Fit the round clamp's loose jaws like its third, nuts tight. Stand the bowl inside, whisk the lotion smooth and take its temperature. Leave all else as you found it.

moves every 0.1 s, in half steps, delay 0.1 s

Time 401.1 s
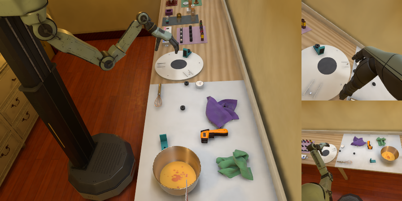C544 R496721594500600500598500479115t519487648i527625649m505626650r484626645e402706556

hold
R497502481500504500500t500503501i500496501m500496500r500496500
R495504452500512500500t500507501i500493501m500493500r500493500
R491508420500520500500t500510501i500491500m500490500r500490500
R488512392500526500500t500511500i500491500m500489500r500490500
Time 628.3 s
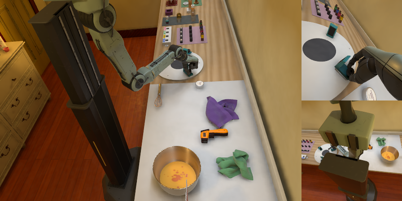C544 R531760579500600500579500561009t512537649i528577650m508554584r486550575e450700495

Rt512510497i494490497
hold
Rt503499499i497501500
Rt502496499i499504500
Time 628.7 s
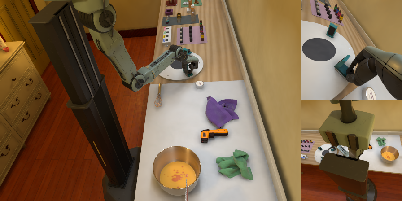C544 R531760579500600500579500561012t520535649i521579650m508554584r486550575e450700495

Rt501495500i499505500
Rt496497500i504503500
Rt487501500i511499500
Rt482507500i517494500
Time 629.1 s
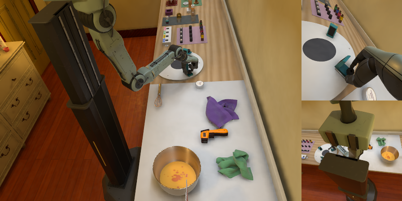C544 R531760579500600500579500561019t519531649i523583650m508554584r486550575e450700495

Rt483510500i516491500
Rt492510500i508491499
Rt502511499i499490498
Rt509511499i494488497
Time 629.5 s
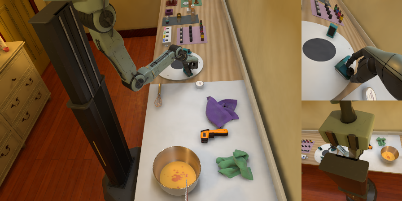C544 R531760579500600500579500561001t501542649i539571650m508554584r486550575e450700495

Rt511507500i494491498
Ri495493498
Rt510505500i494494498
Rt511505498i493494497
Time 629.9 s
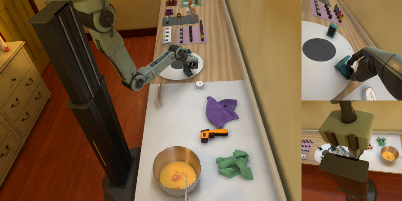C544 R531760579500600500579500561001t504542649i536571650m508554584r486550575e450700495

Rt512506498i492494497
Rt513507497i492493497
Rt513508497i492492497
Rt513510497i493491497
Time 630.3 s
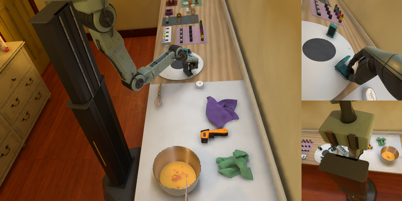C544 R531760579500600500579500561010t513536649i527577650m508554584r486550575e450700495

Rt511511497
Rt506500500i497501500
Rt503498499i498503500
Rt502496499i499505500
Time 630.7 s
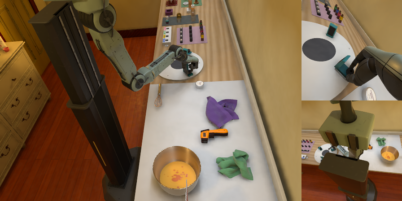C544 R531760579500600500579500561013t520534649i521579650m508554584r486550575e450700495

Rt498496500i501504500
Rt490499500i508501500
Rt483504500i515496500
Rt482509500i517491500
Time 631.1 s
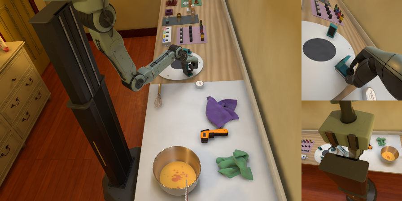C544 R531760579500600500579500561018t515531649i526582650m508554584r486550575e450700495

Rt488510500i511491499
Rt498510500i502490499
Rt507512499i496489498
Rt510511499i494489497
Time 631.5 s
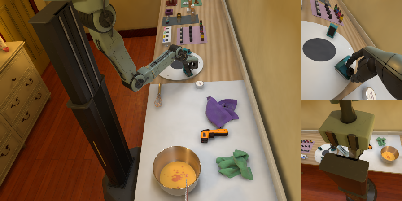C544 R531760579500600500579500561001t501542649i538571650m508554584r486550575e450700495

Rt510506500i495493498
Rt510505500i494494498
Rt511505499i494494497
Rt512505498i493494497
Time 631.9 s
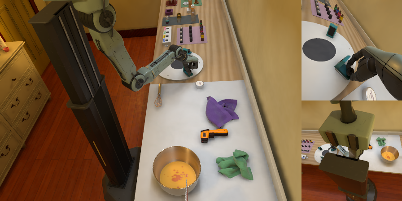C544 R531760579500600500579500561002t505542649i535572650m508554584r486550575e450700495

Rt513506498i492494497
Rt514507497i492493497
Rt513509497i493492497
Rt511511497i494490497
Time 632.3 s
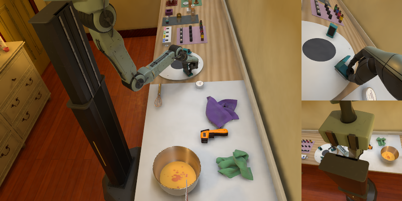C544 R531760579500600500579500561010t514536649i527577650m508554584r486550575e450700495

Rt510512497
Rt504499500i497502500
Rt502496499i499505500
Rt500495499
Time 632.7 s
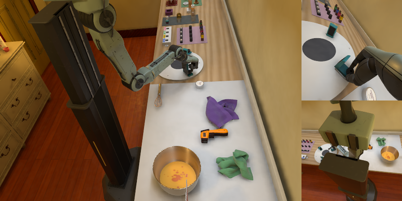C544 R531760579500600500579500561014t520534649i520579650m508554584r486550575e450700495

Rt494497500i505502500
Rt486502500i513498500
Rt482508500i518493500
Rt485510500i515491500
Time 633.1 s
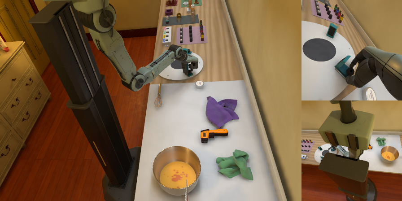C544 R531760579500600500579500561017t511532649i530581651m508554584r486550575e450700495

Rt494510500i506491499
Rt503511499i497490498
Rt509512499i493488497
Rt510507500i494492498
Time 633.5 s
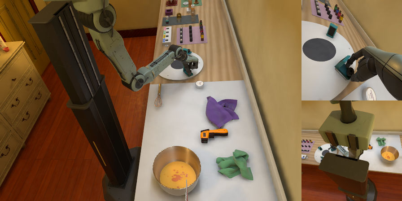C544 R531760579500600500579500561000t502543648i538570650m508554584r486550575e450700495

Rt510505500
Rt511505499i495494497
Rt511505498i493494497
Rt512506498i492494497
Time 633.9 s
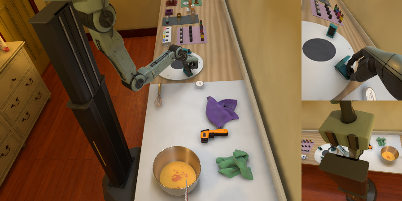C544 R531760579500600500579500561003t506541649i535572650m508554584r486550575e450700495

Rt513507498i491493497
Rt513508497i492492497
Rt513510497i494491497
Rt511511496i496490497
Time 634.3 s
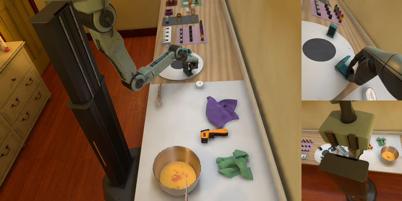C544 R531760579500600500579500561011t515535649i524577650m508554584r486550575e450700495

Rt505500500i497501500
Rt503497500i498504500
Rt502496500i499505500
Rt498497500i503503500
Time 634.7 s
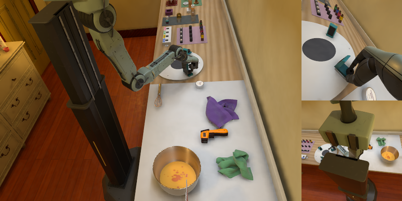C544 R531760579500600500579500561016t521533649i520581650m508554584r486550575e450700495

Rt489500500i510500500
Rt482505500i516495500
Rt482510500i516491500
Rt490510499i509491499
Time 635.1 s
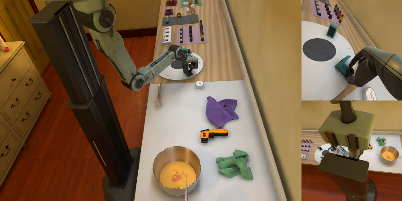C544 R531760579500600500579500561014t507533649i534580651m508554584r486550575e450700495

Rt501511499i501490499
Rt508512499i495489498
Rt509510499i493489497
Rt510506500i495493498
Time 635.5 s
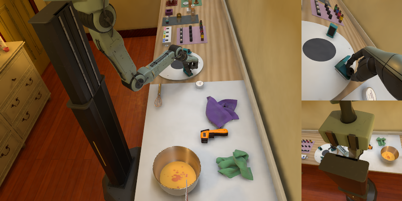C544 R531760579500600500579500561000t503543649i537570650m508554584r486550575e450700495

Rt510505499i495494497
Rt511505499i494494497
Rt512505498i492494497
Rt513506498i492494497
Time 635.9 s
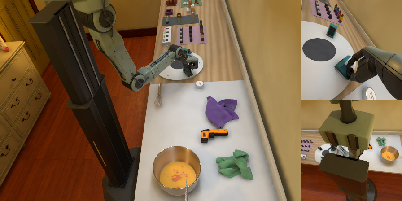C544 R531760579500600500579500561004t506540649i534573650m508554584r486550575e450700495

Rt514508497i492492497
Rt513509497i493491497
Rt512511497i495490497
Rt510512497
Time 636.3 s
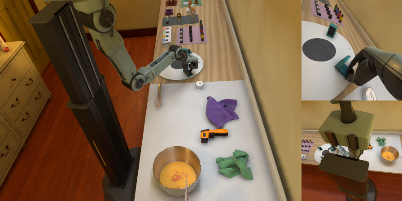C544 R532760579500600500579500561012t516535649i523578650m508554584r486550575e450700495

Rt504499500i498502500
Rt502496500i499505500
Rt499496500
Rt493498500i507502500
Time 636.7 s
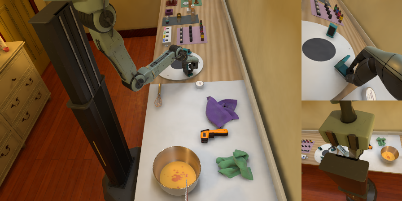C544 R531760579500600500579500561017t521532649i520582650m508554584r486550575e450700495

Rt484503500i514497500
Rt481508500i517492500
Rt486510499i512490499
Rt496510499i504491499
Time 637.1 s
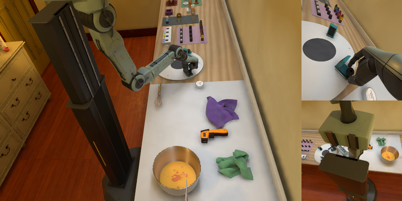C544 R531760579500600500579500561011t503535649i537577651m508554584r486550575e450700495

Rt506511499i497490498
Rt510511499i494489497
Rt510507500i494492498
Rt510506500i495493498
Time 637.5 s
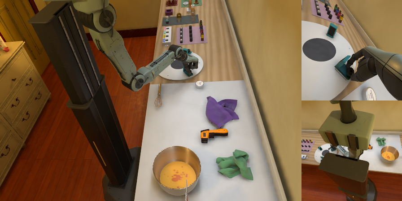C544 R531760579500600500579500561000t503543649i537570650m508554584r486550575e450700495

Rt510505499i494494497
Rt512505498i493494497
Rt513506498i492494497
Rt514507497i492493497
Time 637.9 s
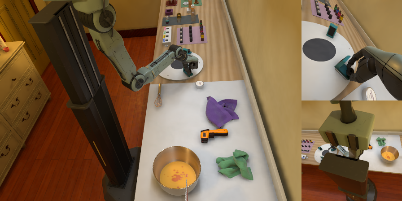C544 R531760579500600500579500561006t507539649i532574650m508554584r486550575e450700495

Rt513509497i492491497
Rt512511497i494490497
Rt510512497
Rt504499500i498501500
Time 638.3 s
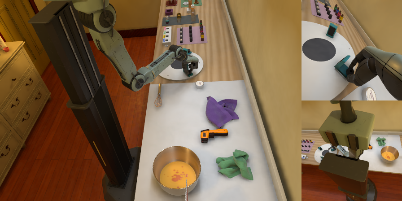C544 R531760579500600500579500561012t519535649i522578650m508554584r486550575e450700495

Rt502496499i499504500
Rt501495500i499505500
Rt495497500i503503500
Rt487501500i511499500
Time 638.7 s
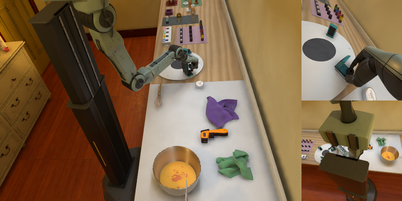C544 R531760579500600500579500561018t521531649i520582650m508554584r486550575e450700495

Rt482507500i517494500
Rt484510500i516491500
Rt492510499i507491499
Rt502511499i499490498
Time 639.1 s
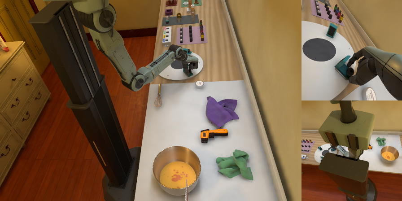C544 R531760579500600500579500561008t501537649i539576651m508554584r486550575e450700495

Rt509511499i494488497
Rt510507500i494491498
Rt510506500i495493498
Rt510506500i494494498
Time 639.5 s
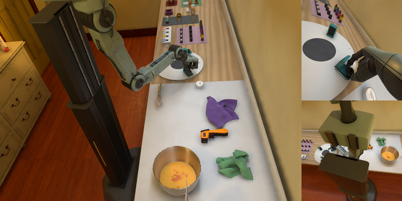C544 R531760579500600500579500561001t504542649i536571650m508554584r486550575e450700495

Rt511506499i493494497
Rt512506498i492494497
Rt513507497i492493496
Rt514508497i493492497
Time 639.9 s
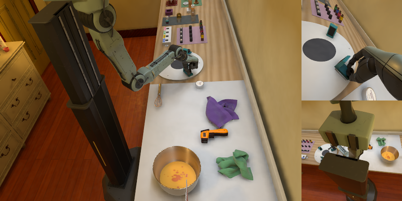C544 R531760579500600500579500561007t509538649i530575650m508554584r486550575e450700495

Rt513510497i494491497
Rt511511497i495490498
Rt505499499i496501500
Rt503497499i498503500
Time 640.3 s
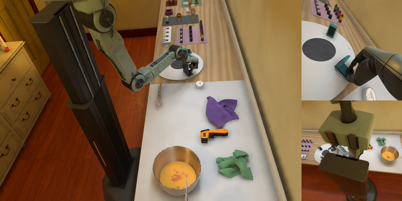C544 R531760579500600500579500561012t519535649i521578650m508554584r486550575e450700495

Rt502495500i499505500
Rt498496500i501503500
Rt490499500i508501500
Rt483505500i515496500
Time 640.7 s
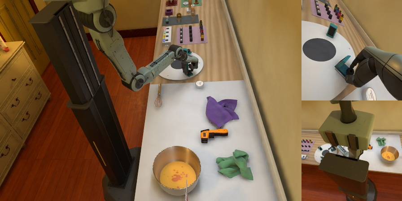C544 R531760579500600500579500561019t518530648i523582650m508554584r486550575e450700495

Rt482509500i517492500
Rt488510500i511491499
Rt498510500i502490499
Rt507512499i496489498
